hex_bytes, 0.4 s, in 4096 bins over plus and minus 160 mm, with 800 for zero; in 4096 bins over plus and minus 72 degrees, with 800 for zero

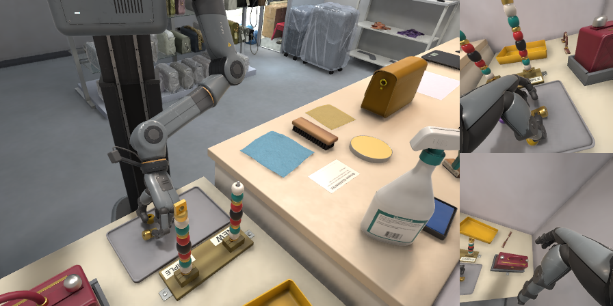R -323 55 360, 0 100 0, 24 0 -97, 96, tips 17 -13 122, 29 106 123, 6 107 125, -18 107 121. L -166 573 435, -31 91 -27, -76 -7 65, 19, tips 17 -21 107, 26 -70 109, 6 -44 74, -13 -40 67. Base. Camera 606, 3 61 79, 100 -4 0

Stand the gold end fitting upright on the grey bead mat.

8008008008008008000008008008008008008008008008008008008007FD80788C800800800D508067ED80080681B7FA800800800800800800800800800
